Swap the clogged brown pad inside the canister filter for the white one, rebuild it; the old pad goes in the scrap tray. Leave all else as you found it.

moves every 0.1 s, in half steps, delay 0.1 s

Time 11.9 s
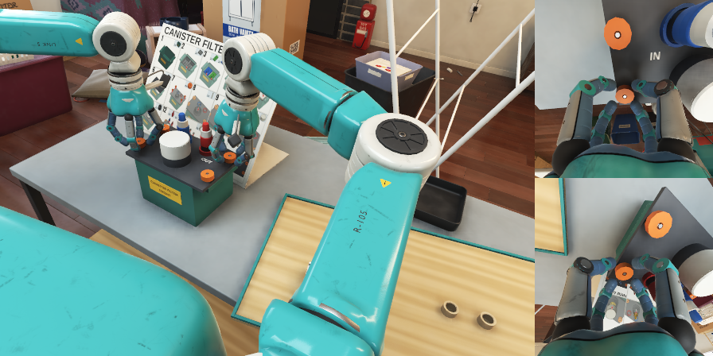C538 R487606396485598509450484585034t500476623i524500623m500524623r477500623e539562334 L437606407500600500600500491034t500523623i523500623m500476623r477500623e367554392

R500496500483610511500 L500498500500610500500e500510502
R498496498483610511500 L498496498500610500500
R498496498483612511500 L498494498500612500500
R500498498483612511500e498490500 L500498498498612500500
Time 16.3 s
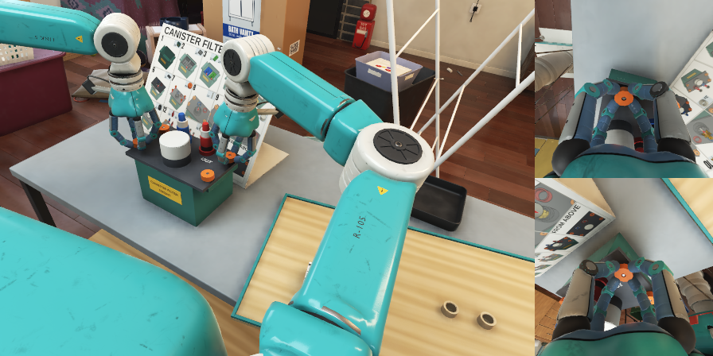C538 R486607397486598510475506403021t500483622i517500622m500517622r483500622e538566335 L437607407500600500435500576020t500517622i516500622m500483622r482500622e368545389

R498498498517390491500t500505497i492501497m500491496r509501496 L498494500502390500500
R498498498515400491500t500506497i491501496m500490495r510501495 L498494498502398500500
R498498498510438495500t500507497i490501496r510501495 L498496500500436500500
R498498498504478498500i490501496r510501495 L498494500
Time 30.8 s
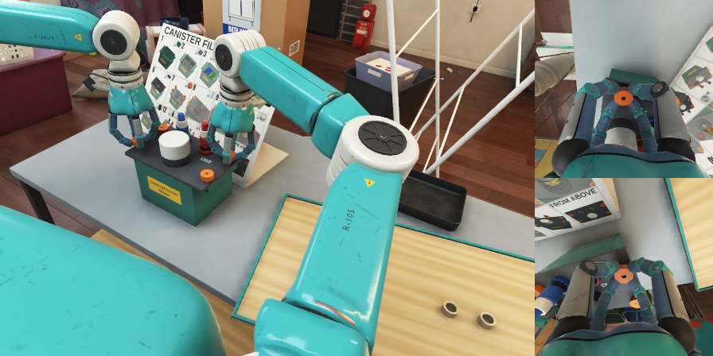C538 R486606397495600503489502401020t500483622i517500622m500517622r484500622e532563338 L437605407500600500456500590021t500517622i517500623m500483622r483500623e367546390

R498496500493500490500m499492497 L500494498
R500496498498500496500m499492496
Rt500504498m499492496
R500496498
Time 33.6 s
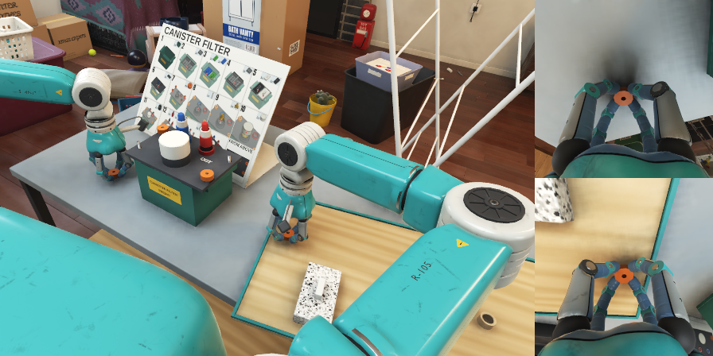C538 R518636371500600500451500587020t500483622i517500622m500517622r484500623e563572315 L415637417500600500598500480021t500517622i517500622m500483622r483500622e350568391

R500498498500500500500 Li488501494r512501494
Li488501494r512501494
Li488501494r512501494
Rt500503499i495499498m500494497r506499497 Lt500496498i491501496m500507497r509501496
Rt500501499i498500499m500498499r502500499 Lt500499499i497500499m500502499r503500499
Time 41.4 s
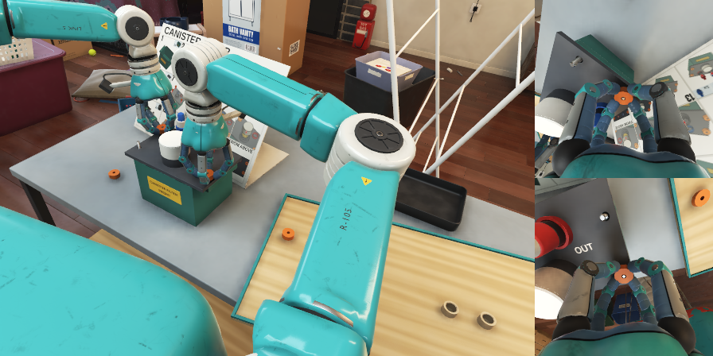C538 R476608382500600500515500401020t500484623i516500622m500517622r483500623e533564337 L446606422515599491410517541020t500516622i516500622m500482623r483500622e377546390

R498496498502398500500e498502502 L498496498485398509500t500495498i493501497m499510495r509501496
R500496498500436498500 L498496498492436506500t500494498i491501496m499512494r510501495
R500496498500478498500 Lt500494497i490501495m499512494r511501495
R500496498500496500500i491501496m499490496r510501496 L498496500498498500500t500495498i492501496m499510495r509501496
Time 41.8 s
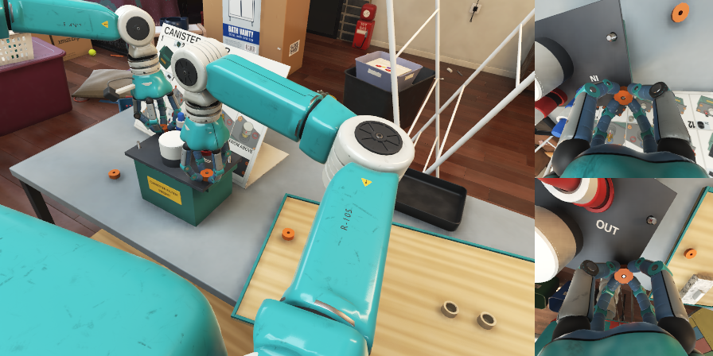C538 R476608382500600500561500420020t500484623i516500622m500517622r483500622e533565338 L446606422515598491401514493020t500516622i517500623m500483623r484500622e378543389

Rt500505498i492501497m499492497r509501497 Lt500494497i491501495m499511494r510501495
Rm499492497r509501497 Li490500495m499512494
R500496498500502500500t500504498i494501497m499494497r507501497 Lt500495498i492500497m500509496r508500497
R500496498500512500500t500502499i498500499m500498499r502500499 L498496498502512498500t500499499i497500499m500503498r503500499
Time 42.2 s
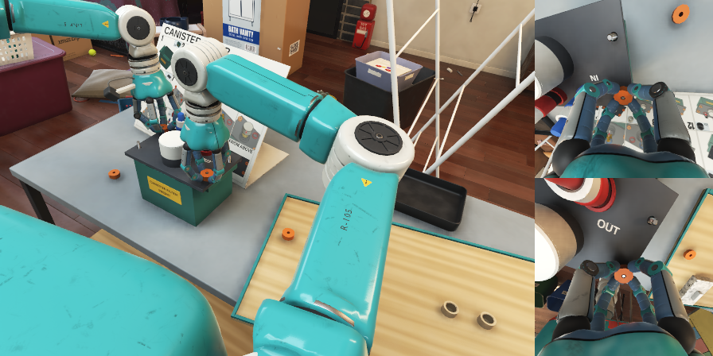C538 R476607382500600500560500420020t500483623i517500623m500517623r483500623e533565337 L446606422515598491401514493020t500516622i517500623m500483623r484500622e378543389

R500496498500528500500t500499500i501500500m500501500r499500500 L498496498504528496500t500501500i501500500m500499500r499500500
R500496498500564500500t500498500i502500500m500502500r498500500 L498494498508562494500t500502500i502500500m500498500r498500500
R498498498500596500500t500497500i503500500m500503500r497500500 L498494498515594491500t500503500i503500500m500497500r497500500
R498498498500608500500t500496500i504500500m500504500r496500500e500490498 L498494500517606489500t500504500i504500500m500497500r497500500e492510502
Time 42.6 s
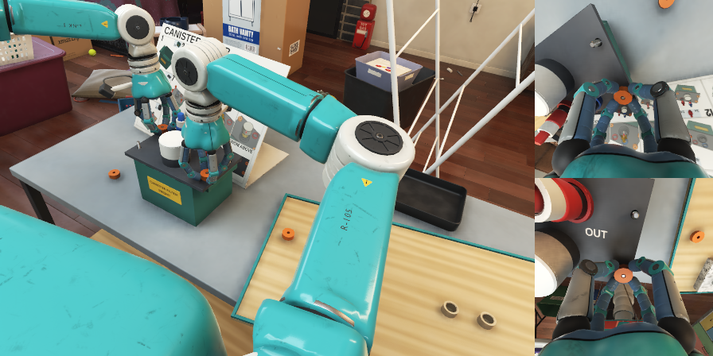C538 R476607382500600500519500402025t500481623i519500623m500519623r480500623e533564337 L446606422515598491409517537025t500518622i519500623m500479623r481500622e377545390

R498496498500612500500 L498494500515608491500r497500500
R500496498500614500500 L498492498515610491500i502500500
R500496498500612502500t500499500i502500500m500502500r498500500 L500494498517610489500t500501500i502500500m500499500
R498498498500612502500t500499500e500492500 L500498498517608489500t500502501m500499500r498500501
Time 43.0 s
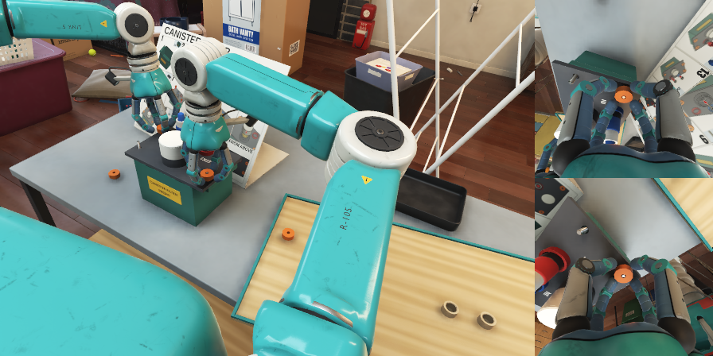C538 R476607382500600501438500421031t500478623i522500623m500522623r477500623e533563337 L446605422515598491468514594030t500521622i522500623m500478623r479500622e376548391

R498498498500612500500t500499500i502500500 L500498498517608491500
R498496500500612500500t500499500m500501500 L500496498517610489500t500502501m500499500
R498498498500612502500e502488496 L498498498515610489500
R500498498500614502500 L498498498515610491500r499500500
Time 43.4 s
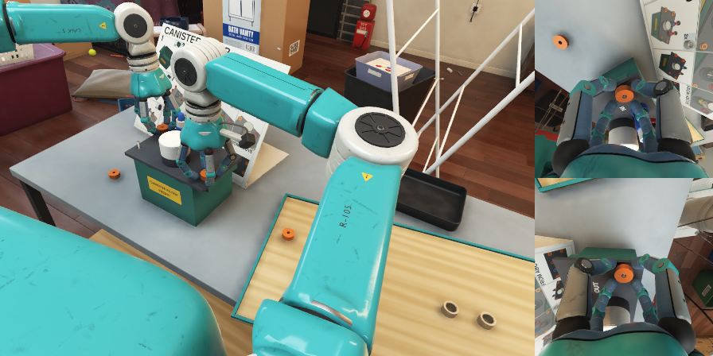C538 R476608382500600501400500495033t500477623i524500623m500523623r477500623e533560337 L446605422515598491549501587033t500523623i523500623m500477623r477500623e375552392

R500496498498614500500 L500498498517608491500
R500496498498612500500 L500496498517608489500
R498496498500612500500e498488498 L498496498515610489500
R500496498500612502500 L500496498515608489500
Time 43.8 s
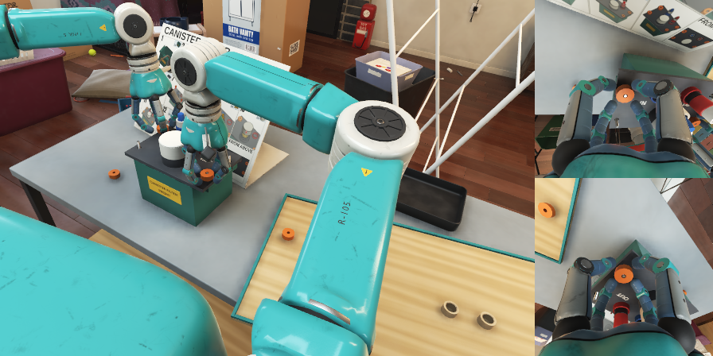C538 R476607382500600500431500572034t500477623i524500623m500524623r477500623e533558336 L445605422515598491597488522034t500523623i523500623m500476623r477500623e375556393

R500498498500612502500 L500498498517608489500
R500498500500612500500e498482496 L500498498517610489500
R498496498500612500500 L498498498517610491500
R498496498500612500500 L500496498517608489500
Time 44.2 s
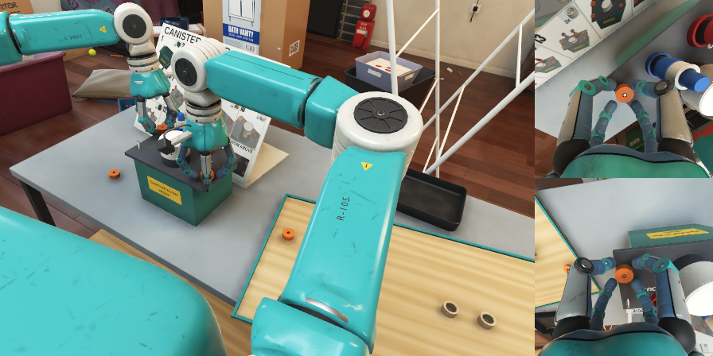C538 R476607382500600501509499600034t500477623i524500623m500524623r477500623e533555336 L445605422515599491580483442034t500523623i523500623m500476623r476500623e374559393

R500498498500612502500 L500498498515608489500
R500496500500612502500 L500498498515610491500
R500496498500612500500e496482496 L500496498517610491500e502504500
R500498498500612500500 L500496498517608489500
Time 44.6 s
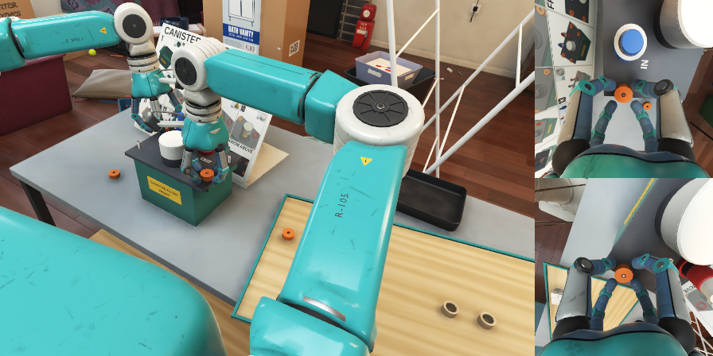C538 R476607382500600501581500558034t500476623i524500623m500524623r477500623e532552335 L446606422514599491509489401034t500523623i523500623m500476623r476500623e375561394

R498498498500614502500 L498496498517608489500
R498498498500612502500e496482496 L498498498517608491500
R500496498498604500500 L500498498515602491500
R500494498500564500500 L500496498508564494500
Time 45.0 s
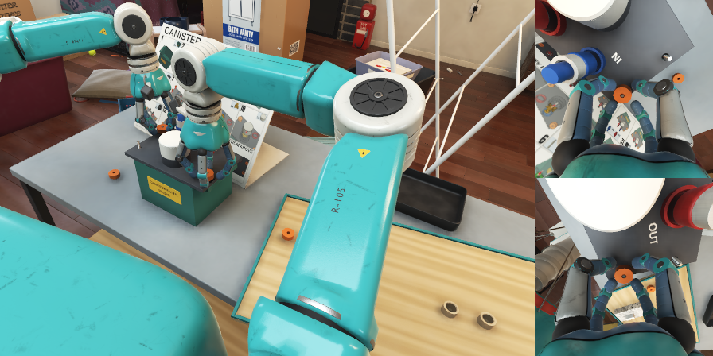C538 R476607382500600500598500478034t500476623i524500623m500524623r477500623e531548334 L446605422515598491434503425034t500523623i523500623m500476623r476500623e374563394

R500498498500522500500 L500498500502522498500
hold
hold
R498498498500490500500t500504500i497500500m500496500r505500500 L500500496500488500500t500496500i496500500m500505500r504500500
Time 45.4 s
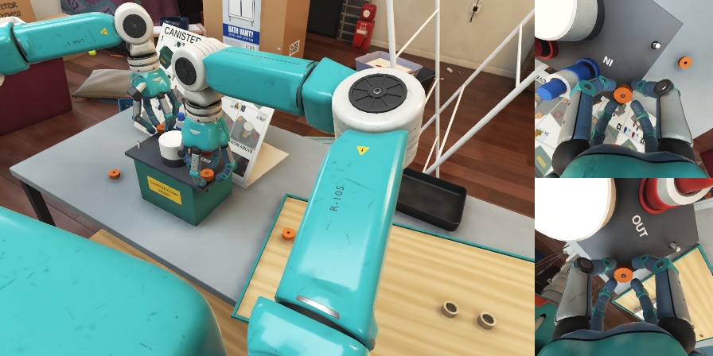C538 R476607382500600500595500469034t500476623i524500623m500524623r477500623e531548334 L446606422515598491427504432034t500523623i523500623m500476623r476500623e375563394

R498498500500478500500t500505500i496500500 L500504496498476502500t500495500i495500500
R498498500502464500500t500505500m500495500r506500500 L500504498496466504500t500495500m500506500r505500500
R500496500502452500500t500504500i496500500m500495500 L500500500494454504500t500498500m500502500r503500500
R500496498500426500500t500501500i499500500m500499500r502500499e502508502 L500496498490428507500t500496498i495500498m500506497r506500498
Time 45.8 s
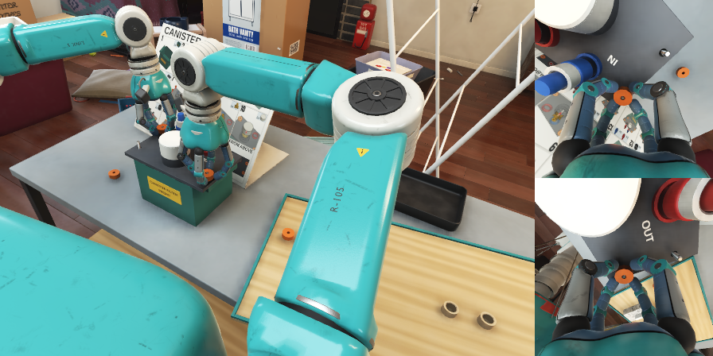C538 R476607382500600501600500494024t500482623i520500623m500519623r481500624e532550334 L446607422515598491447500415024t500519623i519500623m500481624r481500623e375564394

R500498498500402498500t500503498i495500498m500494497r507500497 L498496498485406509500t500493497i490500496m500511495r510500496
R500498498502392498500t500506497i492500496m500491496r510500495 L498496498485396509500t500491496i487500494m500514493r512500494
R500496498500392500500m500492496 L498494500485394509500m500513494
R500496500500392500500t500506498m500492497r509500496e502512504 L498494500485392509500e502484496
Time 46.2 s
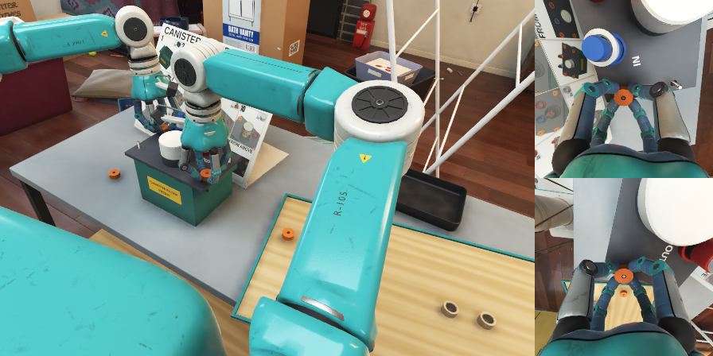C538 R476608382500600500575500566021t500483622i517500622m500517622r483500623e532553335 L446607422515599491520488403021t500517623i517500622m500483622r483500622e375562394

R498496500502390498500i494500498m500493497 L498494498483392509500
R498496500502390498500i493500498m500492497r510500496 L498494498483392509500m500511495
R500496500500390500500t500507497i492500497m500491496r511500495 L498496498483394511500
R500496500500390500500t500508496i491500496m500490495r512500494e502512502 L498496498485394511500
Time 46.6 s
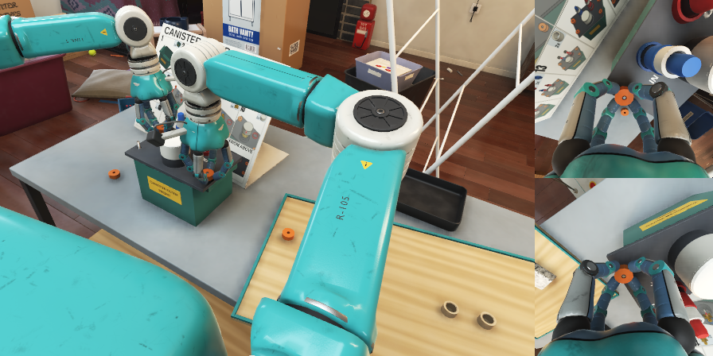C538 R476608382500600500501500600021t500483623i517500622m500517622r483500623e533556336 L446607422515598491585483450021t500518623i517500622m500483622r483500622e375559394

R498496500502390498500i490500495m500489495r513500494 L498496498485392509500
R498496500502390498500 L498494498485392509500
R498496500500390500500t500508496e500508502 L498496498483394509500i491500496m500510496e502482496
R498496498500390500500 L498496498483394509500
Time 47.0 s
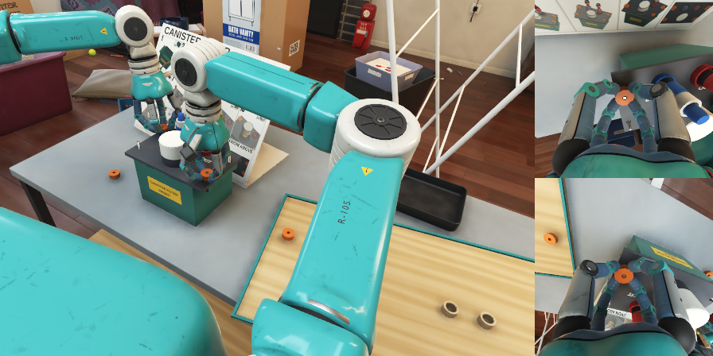C538 R476608382500600500426500568020t500483622i517500622m500517622r483500623e533558336 L446607422515599491595488529020t500517623i516500621m500483622r483500622e375556393

R498496498502390498500 L498494498483392509500
R498496500502390498500t500507497i492499496m500491496r510499495 L498496500483392509500
R498496498500390500500t500505498i494499498m500493497r508499497e498504502 L498496500485394509500
R498496498500390500500t500506497i493499497r509499496 L498496498485394509500
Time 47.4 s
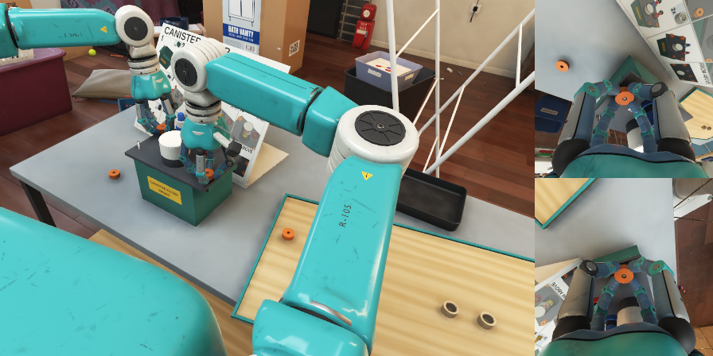C538 R476607382500600500400500490020t500483623i517500622m500517622r483500623e533561337 L446607422515598491543501590020t500517622i516500621m500483623r482500623e375553392

R498496500500390500500i494499497r508499496 L498496498483394509500t500492496i492501498m500511495r512501494
R498496498502390498500i493499497r508499496 L498496500483392509500
R498496498502390498500t500505498i493499497r508499497 L498496500483392511500e504480492
R498496498500390500500i493499497r508499497 L498496498483394509500
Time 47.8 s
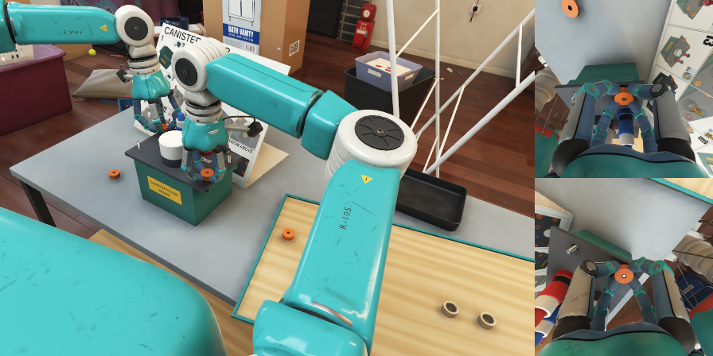C538 R476607382500600501441501419021t500483622i517500622m500517622r483500623e533563337 L446606422515599491464514592020t500516622i516500622m500483623r482500623e376550391

R498496498500390500500e500502500 L498496500485394509500t500493497i492501497m499513494r512501494
R500496498500390500500 L498496500485392509500t500495497i494501497m499511494r510501495
R500496498502390500500 L498496500485392509500t500494497i492501496m499512493r511501494
R498496498502390498500 L498496500483394509500i491501496m499513493
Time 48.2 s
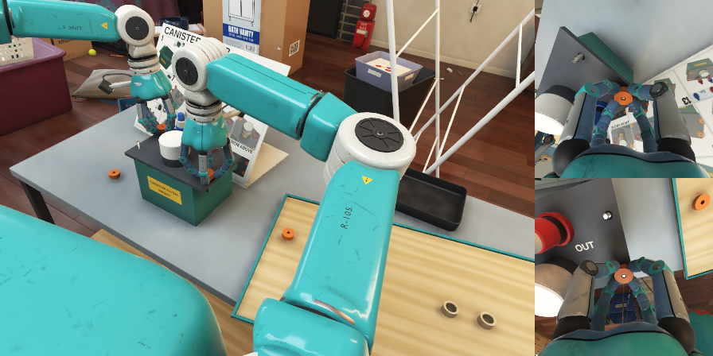C538 R476607382499600500520500402021t500483623i517500622m500517622r483500623e533564337 L446606422515599491408517535020t500516621i517500622m500483623r483500622e377545390

R498496498502398498500 L498496500485402509500m499513493
R500496498500436500500 L496496500492438506500m499513494r510500496
hold
hold
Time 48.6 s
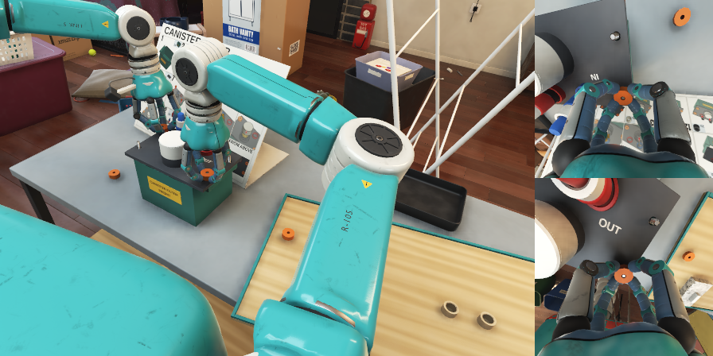C538 R476607382500600500564501423021t500483623i517500622m500517622r483500623e533565338 L446606422515599491402514487020t500516622i517500623m500483623r484500622e378543389

Rt500506497i494499497m500493497r509499496 L498496500500500500500
Ri494499497r509499496
Rt500504498i495499498m500495498r507499497 L496496500500502500500t500495498i492500496m500510495r507500497
R498496498500510500500t500501499i498500499m500498499r502500499 L496496500502512498500t500498499i497500499m500503498r502500499
R498496498500528500500t500499500i501500500m500501500r499500500 L496496500504528496500t500501500i501500500m500499500r499500500
R498496500500564500500t500498500i502500500m500502500r498500500 L496494500508564494500t500502500i502500500m500498500r498500500
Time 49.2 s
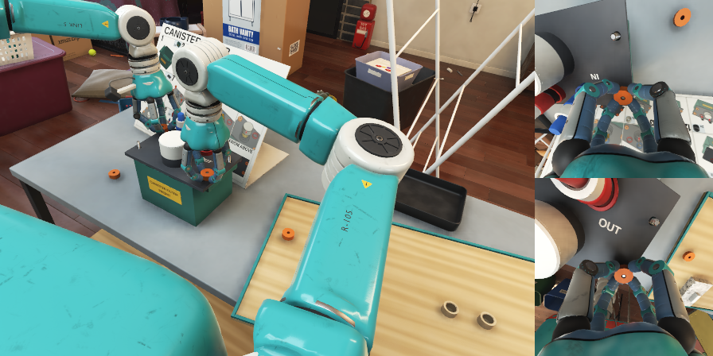C538 R476607382500600500559501419022t500482623i518500622m500518623r483500623e533565338 L446606422515598491401514493021t500516622i518500623m500482623r483500622e378544389

R500496500500596500500t500497500i503500500m500503500r497500500 L498494500515596491500t500504500i503500500m500497500r497500500
R500496498500610500500t500496500i504500500m500504500r496500500 L498494498517608489500t500503500i503500500r497500500
R498496498500614500500i502500500e498490500 L498494498517610491500
R498498498500614500500t500498500r497500500 L498494498517612491500
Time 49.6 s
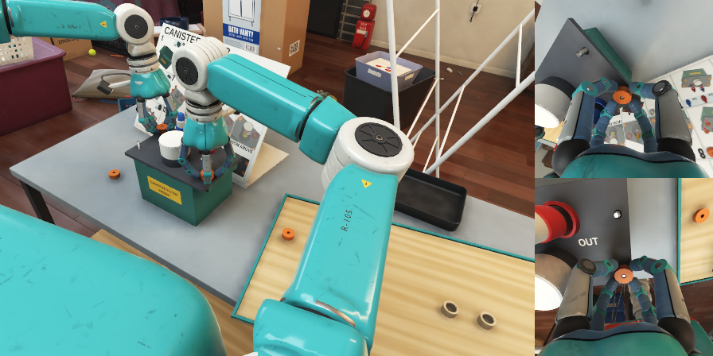C538 R476607382500600501491501400029t500479623i521500622m500521623r479500623e533564337 L445606422515598491422517560028t500520622i521500623m500478624r480500622e376547390

R500498498500612500500t500498500i501500501 L500496498515610489500
R500498498498612502500i502500501m500501500r498500500 L500498498515610489500t500502501i501500500m500498500r498500501
R500496498500614502500e500492500 L500496498517610491500
R500498498500614500500 L500496498517610491500i501500500r498500501
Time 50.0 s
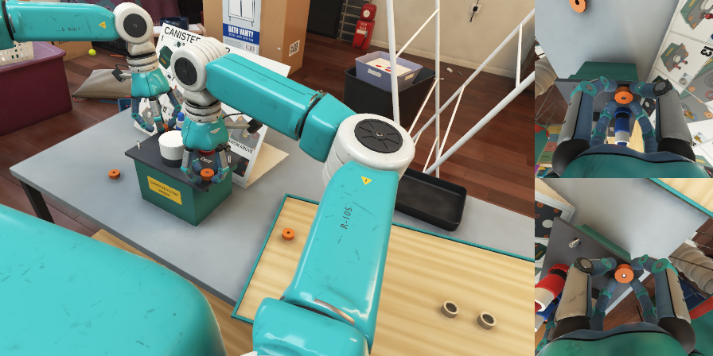C538 R476607382500600500419500442033t500477623i522500623m500523623r477500623e533563337 L445605423515598491495510599030t500521622i522500623m500478624r479500622e375551392

R498498498500614500500 L500496498517610489500t500502501i501500500
R498496498500614502500e502486498 L500496498517610489500
R500496498500612502500 L498498498515610489500i501500500r499500500
R500496498500612500500 L500498498515610489500t500501500
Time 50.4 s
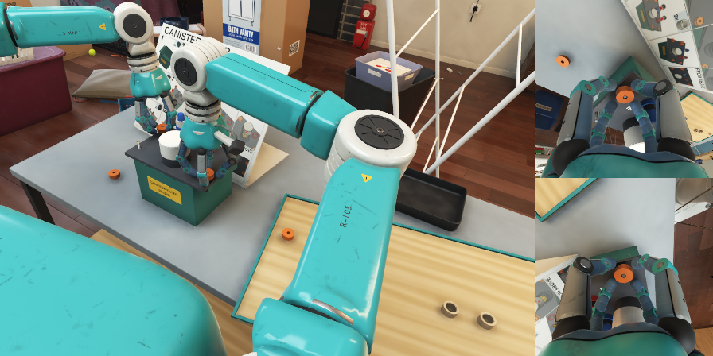C538 R476607382500600501403499525033t500476623i523500623m500523623r476500623e533561337 L445605422515598491571496571033t500523623i523500623m500476624r477500623e375555393

R498498498498614500500 L500498498517610491500r499500500e502508502
R498498500498612502500 L500496498517610489500
R500496498500612502500 L500496496517610489500
R500498498500614500500 L498498498517610489500
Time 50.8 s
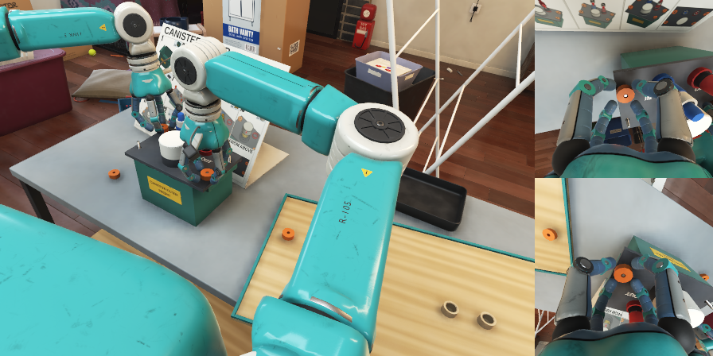C538 R476607382500600500455500589033t500476623i523500623m500523623r476500623e533560337 L446605422515598491599484493034t500524623i524500623m500476624r477500623e374557393

R500498498500614500500e498484498 L500498498517610491500
R498496498500612500500 L500498498517610491500
R500496498500612502500 L500496498517610489500
R500496500500614502500 L498496500517612489500
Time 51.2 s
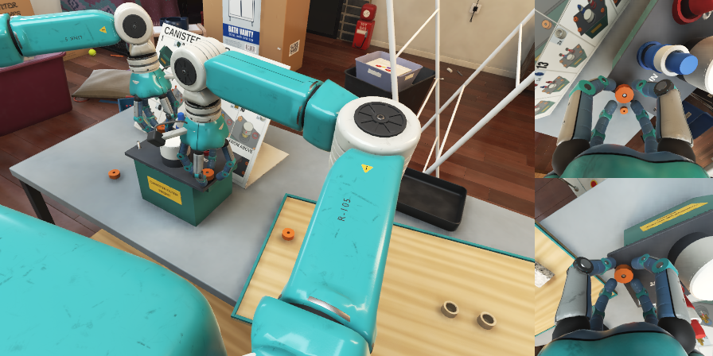C538 R476607382500600500539500592033t500476623i523500623m500523623r476500623e533557336 L446605422515599491559484421034t500524623i524500623m500476624r476500623e374560394

R500498498500614500500 L498498500517612491500
R498498498500614500500e498482496 L500496498515610491500e502504500
R500496498500614502500 L500496498515610489500
R500496498500612502500 L500496498517610489500
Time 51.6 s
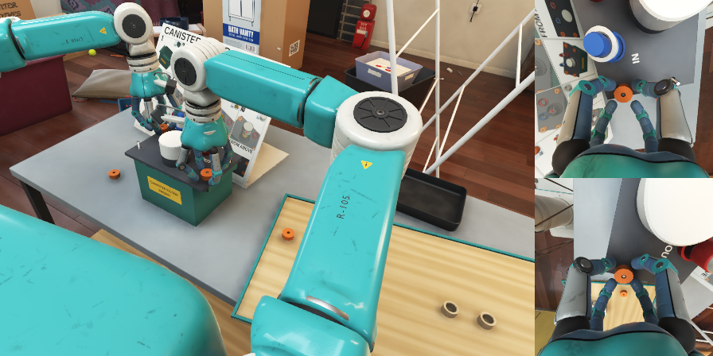C538 R476607382500600501595500530033t500476623i523500623m500523623r476500623e533554335 L445605422515598491478494403034t500524623i524500623m500476624r476500623e375562394

R498498498500606500500 L500498498517602491500
R498496498500566500500 L500498498508564494500
R498496498500522500500 L498496498502522498500
hold
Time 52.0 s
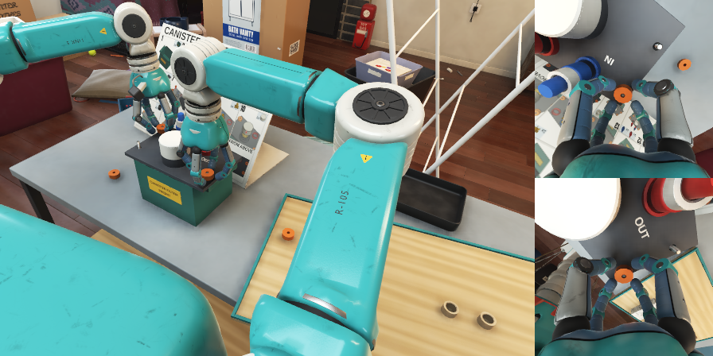C538 R476607382500600501595500469033t500476623i523500623m500523623r476500623e532553335 L445605422515598491427504432034t500524623i524500623m500476624r476500623e375563394

hold
R500498498500488500500t500503501i497500501m500497501r505500500 L500502496500490502500t500496500i496500500m500505499r504500500
R500498498500476500500t500504501i496500501m500496501 L500504496498478502500t500495500i495500500m500506499r505500500
R500498498500466500500t500504500i495500500m500495500r506500500 L500502496496466502500t500495500i495500500m500506500
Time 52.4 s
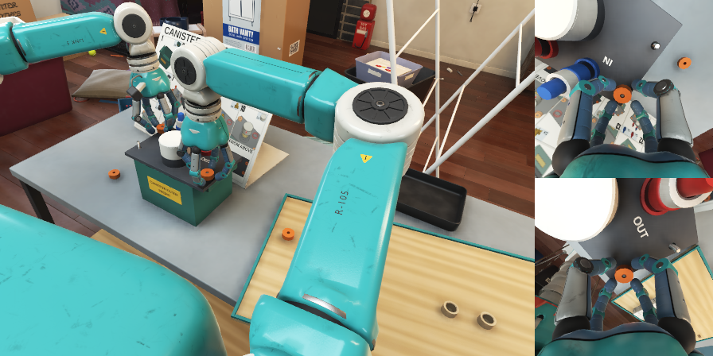C538 R476607382500600500597500475031t500478623i522500623m500522623r478500623e533553335 L446606422515599491431504428030t500522623i522500623m500478623r478500623e375563394

R498496498500452500500t500502499i497500499m500497499r503500499e502500498 L500498498494452504500t500499500i499500500m500501500r501500500
R498496498500426500500t500505498i492500497m500492497r508500497 L500498498490428507500t500497499i494500498m500506498r505500498
R500496500502404498500t500508497i488500495m500488495r512500495 L498498498485406509500t500494497i490500496m500511495r510500496
R500498500502394498500t500509496i486500493m500486493r514500493 L498496498485396509500t500492496i487500494m500514493r512500494e500486498
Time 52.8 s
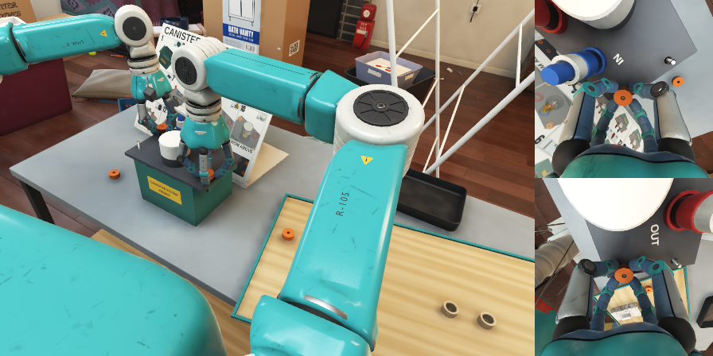C538 R476607382500600500598500521023t500482622i518500623m500518623r482500623e533555336 L446606422515599491470496405024t500518623i518500623m500481623r482500623e375563394

R498496498500390500500i487500494m500487494 L496496498485392509500
R498496498500390500500m500488494r513500494 L496496498483392509500m500512494r510500495
R498496498500390500500e502508500 L498494498483392509500m500511495
R498496498502390498500 L496494498483394511500i489500495
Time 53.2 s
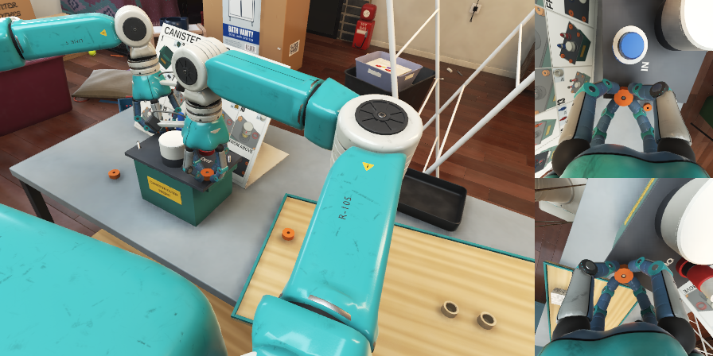C538 R476607382500600500550500586021t500483622i517500623m500517622r483500622e533557336 L446607422515598491549485414021t500517622i517500622m500483622r483500622e374560394

R498496498502390498500 L496494498483394511500
R498496498500390500500 L498494498485392511500i490500495e500484496
R498496498500390500500 L498494498485392509500
R498496498500390498500e500506500 L498494498483394509500
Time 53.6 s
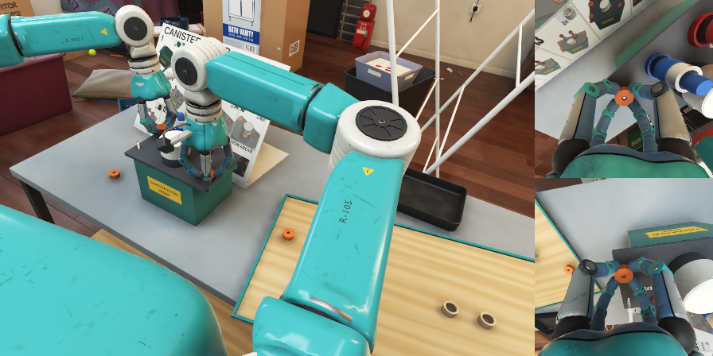C538 R476607382500600500469500595021t500483622i517500623m500517622r483500622e533560337 L446607422514599491596484479021t500517622i516500621m500483622r482500622e374558393

R498496498500390498500 L498494496483394509500
R498496498500390500500 L498494496485392509500i492500497m500510496r511500494
R498496498502390500500 L498494496483392509500
R498496498502390500500e500504500 L498494498483394509500e504482496
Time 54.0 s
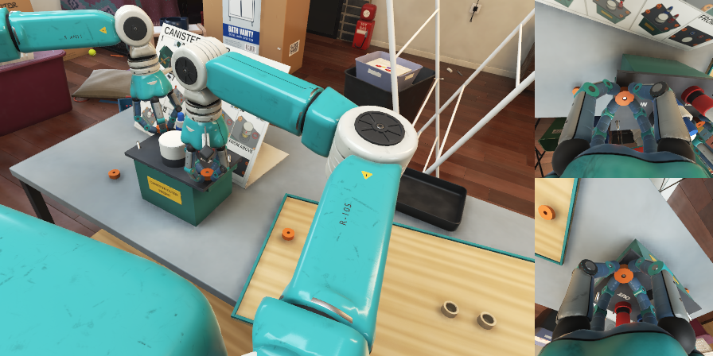C538 R476607382500600500409500541021t500483622i517500623m500517622r483500622e533562337 L446606422515599492582493557021t500517622i516500621m500483622r482500623e374555393

R498496498502390498500 L498496498483394511500
R500496498502388498500 L498496496483392509500
R500496498500388500500 L498496498485392509500i492501497r512501494
R498496498500392498500 L498494498485394509500
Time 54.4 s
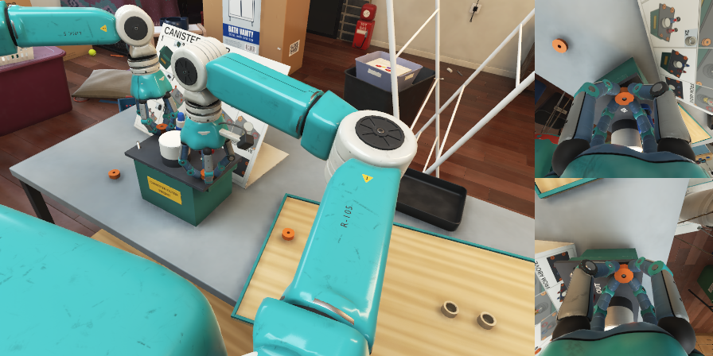C538 R476607382500600501409500459021t500483622i517500623m500517622r483500622e533564337 L446606422515598491514507599020t500516622i516500621m500483623r482500622e375551392

R498496498502390498500e500502500 L498494498483394509500
R500496498500390500500 L498496498483392509500i492501497m499512494r512501493
R500496498500390500500 L498496498483392509500
R498496498502390500500 L498496498483394509500e506478492
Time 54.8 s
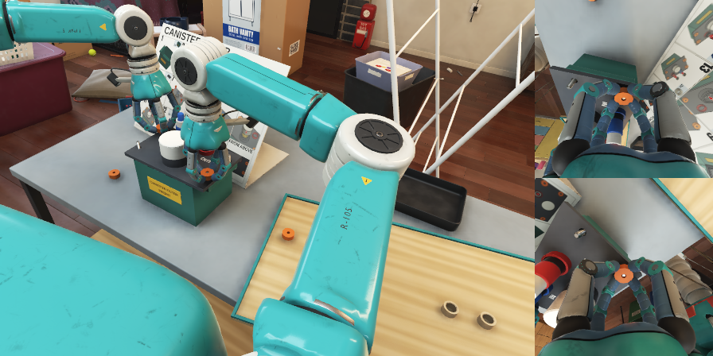C538 R476607382500600500469500405021t500483622i517500623m500517622r483500623e533565338 L446606422515599491438516577020t500516621i517500622m500482623r483500622e376548391

R498496498502390498500 L498496498483394509500t500496499i493501498m499510495r509501496
R500496498500390498500e496498502 L498494498485392511500t500496498i492501496m499512494r510501495
R498496498500398500500 L498496498485400509500t500496499i493501497m499510495r509501496
R498496498500436500500 L498496498492438506500t500497499m499509495r507501497
